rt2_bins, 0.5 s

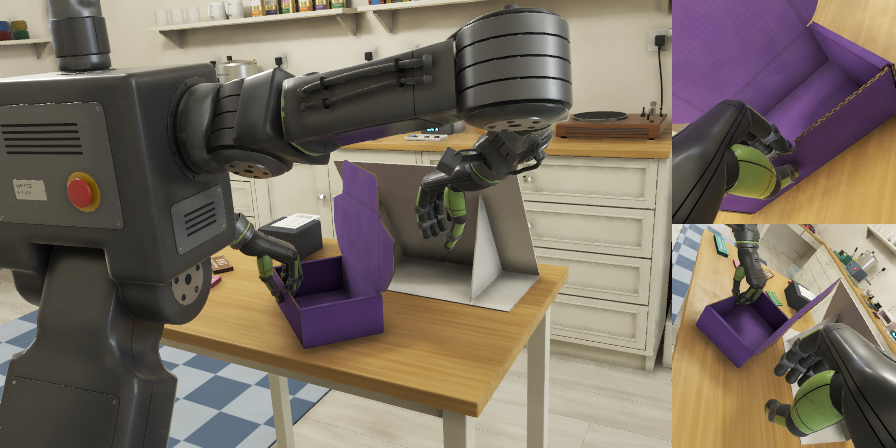R 303 -364 1021, 13 17 -98, 54 82 22, 26, tips 15 26 124, 21 67 126, 3 67 125, -12 68 121, -28 70 110. L 391 -34 853, 5 -6 -100, -58 81 -8, 0, tips 15 -39 124, 21 -52 126, 4 -52 125, -13 -51 121, -27 -50 109. Base. Camera -605 -605 1335, 87 40 -29, 39 -92 -8

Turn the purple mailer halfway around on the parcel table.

0 128 128 128 128 128 128 186 128 128 128 128 128 128 128 128 128 128 128 128 128 128 128 110 119 128 126 127 198 255 128 128 128 128 128 128 128 128 128 128 128 128 128 128 128 128 128 128
